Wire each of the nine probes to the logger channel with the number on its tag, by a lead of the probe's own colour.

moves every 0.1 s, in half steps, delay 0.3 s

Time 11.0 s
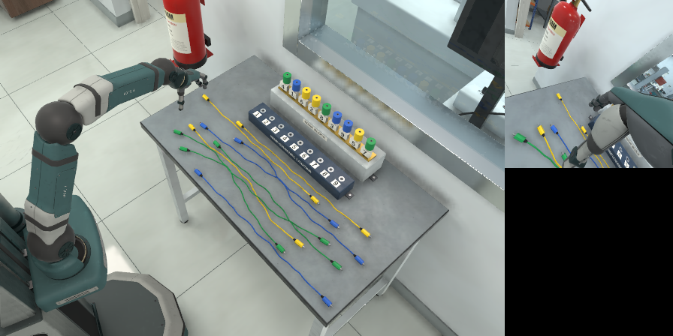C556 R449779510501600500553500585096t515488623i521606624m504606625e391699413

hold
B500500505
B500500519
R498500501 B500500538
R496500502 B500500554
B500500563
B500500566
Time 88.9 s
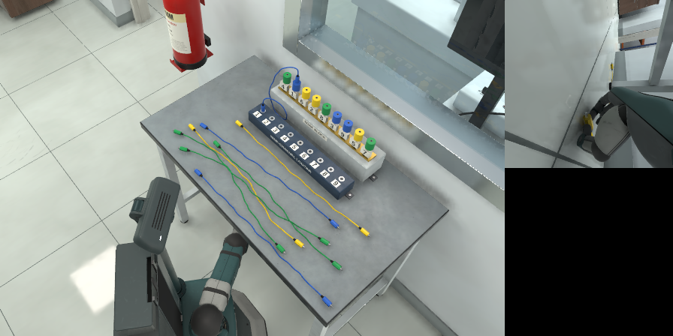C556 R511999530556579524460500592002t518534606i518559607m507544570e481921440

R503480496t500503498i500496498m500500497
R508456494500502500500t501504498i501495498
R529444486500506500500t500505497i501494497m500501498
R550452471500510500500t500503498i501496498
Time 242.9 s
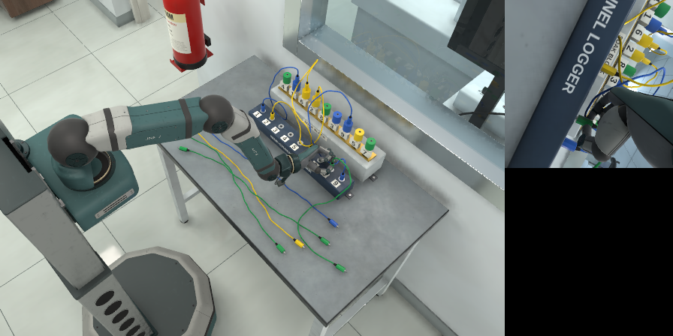C556 R568815463592526471534487593002t517534606i518558608m507544564e475721438

Rt503523485i505478484m500500499
R500504500
R497510499m500501498
R497516499t504523486
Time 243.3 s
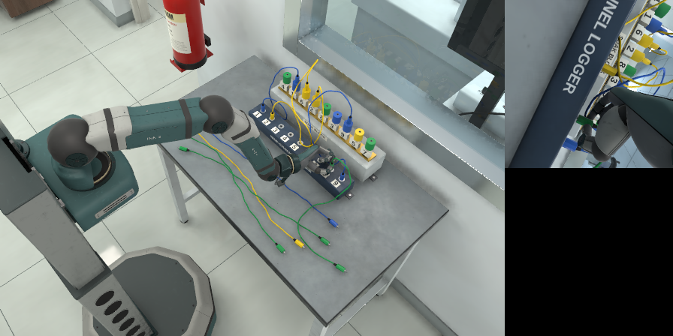C556 R568815463592526471534487593001t517534606i518557608m507544566e475722438

R498520496
R498522496
R498522496
R496522495
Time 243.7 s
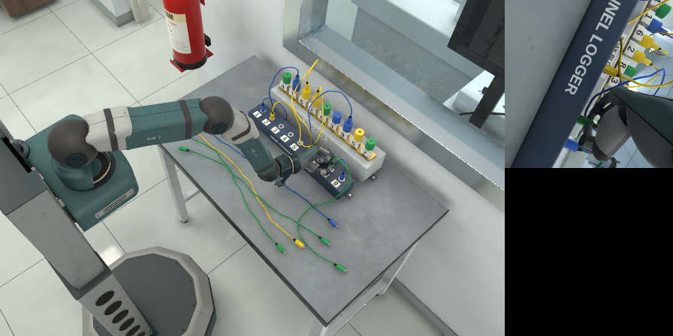C556 R568816463592525471534486593001t516535606i519557608m507545564e475723438

R496522495
R496522497
hold
hold
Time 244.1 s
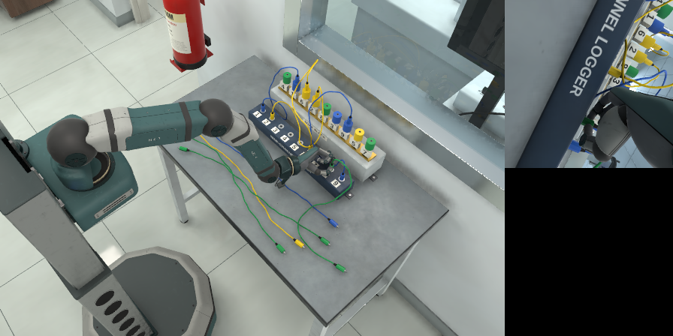C556 R568817463592525470534486593000t515536606i518557608m507545563e475725438

R497508499
R498498501
R498498501t505516491i504485490m500499502
R498498501t503504499i501498497m500499506
Rt502494501i499507500m500498508
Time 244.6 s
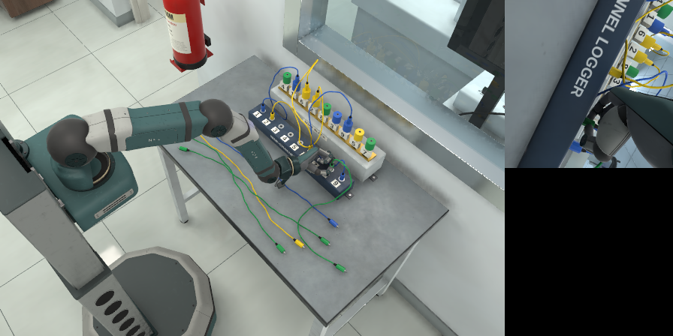C556 R568818463592526470534486593000t515536605i518557608m507545563e475724438

Rt501492502i499509500m500499508
Rt501492501i499508500m499500506
Rt500496500
Rt500500499
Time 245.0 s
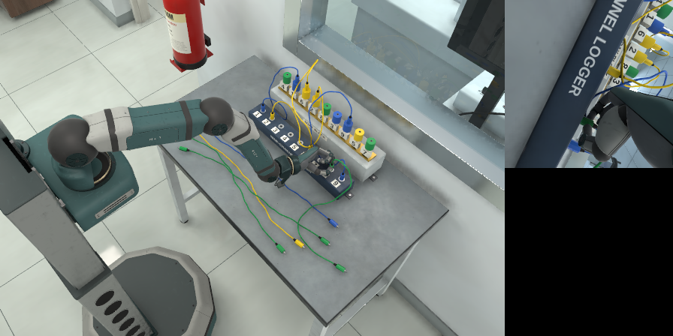C556 R568817463592526470534487593003t517534606i518559608m507544569e475723438

R496498500t500500499i500501500
R477488507500498500500
R456470515500496500500
R448442516500494500500
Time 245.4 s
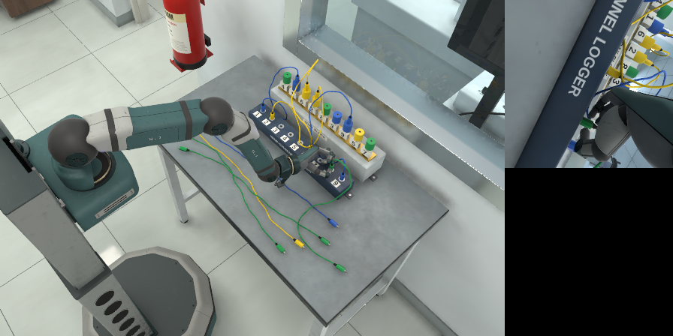C556 R567817463592526471534487593013t517527607i517567608m506544574e475723438

R453420508
R465416479501502506500i500499500
R480430445502508513500
R496460415502516517500
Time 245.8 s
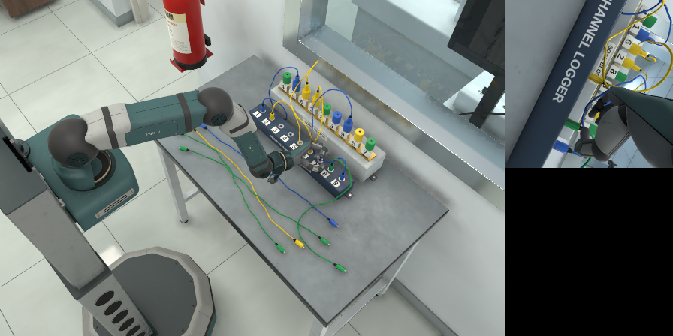C556 R560811465593526473531487594013t517527606i517568608m506544574e475714441

R510486397502520519500
R518502391503522521500
R520506390503522521500
R516514392504522518500
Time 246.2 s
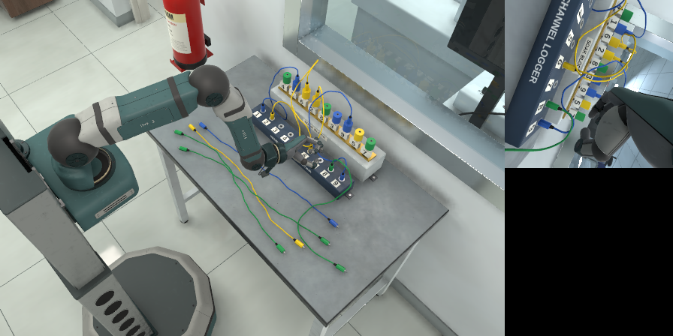C556 R555798456589533469536489592013t517527606i518567608m506544574e474695437

R516520392506522517500
R517528394505522515500
R518532396505522515500
R517538398504520513500
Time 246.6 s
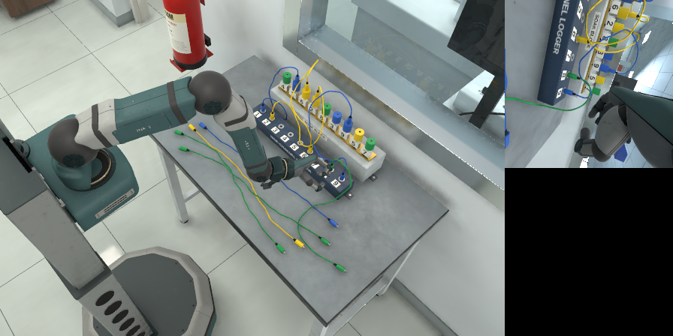C556 R558799434578546457552492585013t517527606i518567608m506544574e476690425

R516544401503520512500
R515550404503520512500
R514554404505518511500
R513556407504518509500
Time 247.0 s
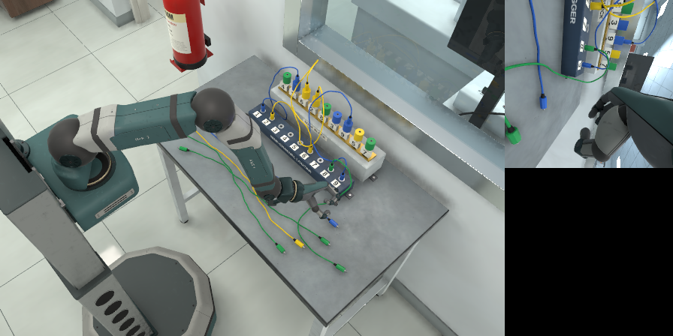C556 R561806412565556448565496576013t517527606i518567608m506544574e478693414

R513556412504516507500
R512548425503514505500
R509538440503512505500
R504520467
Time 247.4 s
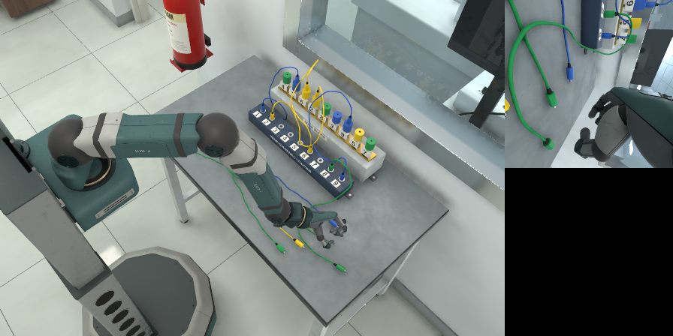C556 R563818392553562442575499566013t517527606i518567608m506544574e480702404

R501506488
hold
R500500500
R500504500
